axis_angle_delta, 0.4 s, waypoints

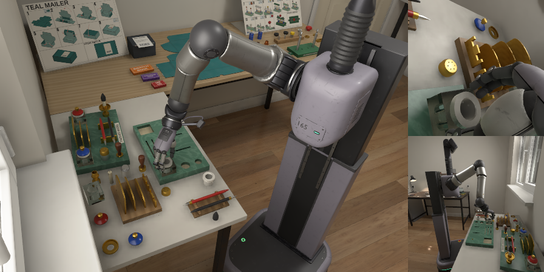R 359 -336 64, 0 -1 -100, 97 26 0, 53, tips 13 6 104, 20 73 105, 5 71 105, -8 33 55. Base. Camera 880 254 854, -58 -49 -65, -68 73 6

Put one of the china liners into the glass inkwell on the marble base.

position: 2.9 1.5 3.1; rotation: 0.02 0.00 -1.00 9.1; gripper: 4.3; thumb: 0.0 0.2 0.0; index: 0.0 -0.2 0.0; middle: 0.0 0.0 0.0; ring: 0.0 0.1 0.0
base: 0.0 0.0 0.0
